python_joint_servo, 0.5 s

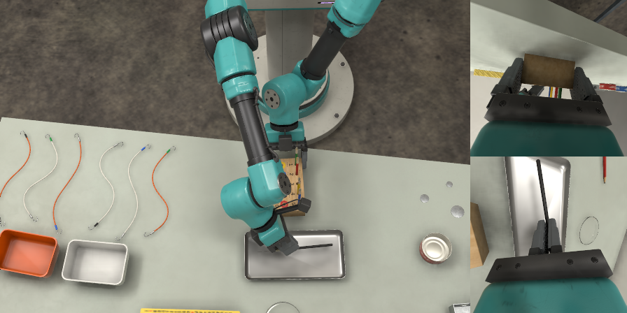R joints -11 78 32 14 47 68, 911 -10 858, 37 54 -75, 82 19 54, 4. L joints -17 56 112 -126 35 135, 684 -17 830, 62 4 -78, -6 100 0, 80. Camera 1286 -26 2260, -40 -8 -92, -3 100 -7
right.servo_j([-0.191, 1.357, 0.555, 0.246, 0.813, 1.193])
right.gripper.move(0.004)
left.servo_j([-0.295, 0.970, 1.954, -2.191, 0.617, 2.364])
left.gripper.move(0.080)

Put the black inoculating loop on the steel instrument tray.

right.servo_j([-0.178, 1.395, 0.537, 0.261, 0.804, 1.168])
right.gripper.move(0.000)
left.servo_j([-0.295, 0.969, 1.954, -2.187, 0.616, 2.360])
left.gripper.move(0.070)
